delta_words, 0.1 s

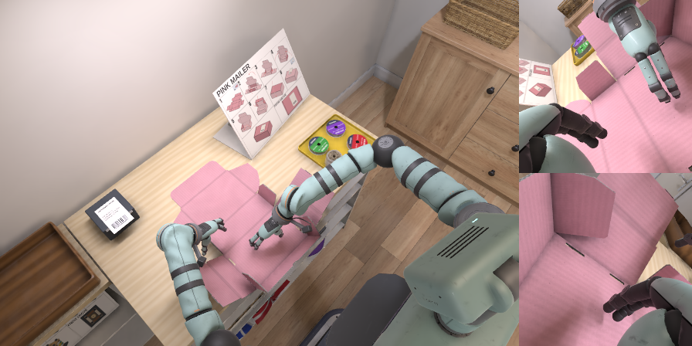R 10 1098 447, 1 100 1, -91 1 -42, 78, tips 13 -5 104, 18 84 105, 3 86 105. L -155 1032 423, 5 100 -3, -57 0 -82, 81, tips 13 8 104, 18 -86 105, 3 -87 105. Base. Camera 1131, -1 84 54, 100 2 0

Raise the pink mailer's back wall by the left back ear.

R right 1 down 5 close 12t500506500i500493500m500495500 L right 1 down 7 close 21t500488500i500512500m500512500
